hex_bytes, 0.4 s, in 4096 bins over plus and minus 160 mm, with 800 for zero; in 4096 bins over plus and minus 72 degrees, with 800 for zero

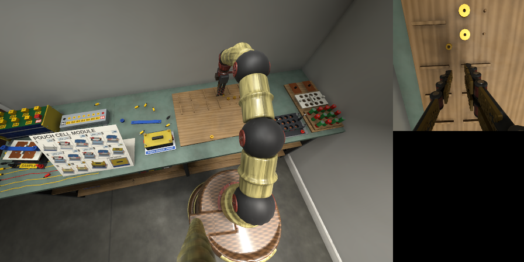R 166 846 741, -1 100 -1, 20 -1 -98, 25. Camera 942, 0 89 45, 100 0 0

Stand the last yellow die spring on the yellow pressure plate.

A3F71C94F800800800CFD
